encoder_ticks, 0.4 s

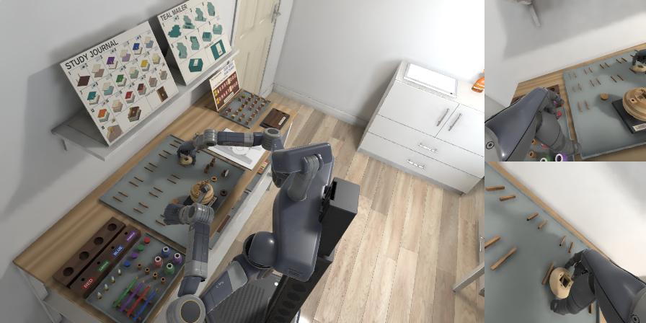R joints 62 77 -89 83 55 -58 38, 592 -352 20, 1 -1 -100, 99 -16 1, 48, tips 15 4 125, 15 89 126, 6 44 75, -10 40 66, -22 39 60. L joints 57 98 -69 124 79 -74 78, 422 101 197, 0 -34 -94, -100 1 0, 59, tips 15 3 124, 15 -97 126, 6 -44 74, -10 -41 66, -21 -40 59. Torso joints 473. Base. Camera 106 822 1321, 12 -70 -70, -94 -31 15
2748,2928,1031,2997,2676,1393,2475,48,15,4,125,15,89,126,6,44,75,-10,40,66,-22,39,60,2695,3159,1268,3459,2947,1209,2935,59,15,3,124,15,-97,126,6,-44,74,-10,-41,66,-21,-40,59,473,0,0,2048

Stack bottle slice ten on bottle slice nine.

2749,2927,1030,2999,2672,1395,2477,43,15,5,125,15,88,126,6,44,74,-10,40,66,-21,39,59,2694,3159,1268,3458,2948,1208,2934,59,15,4,125,15,-97,126,6,-44,74,-10,-40,65,-21,-40,59,473,0,0,2048
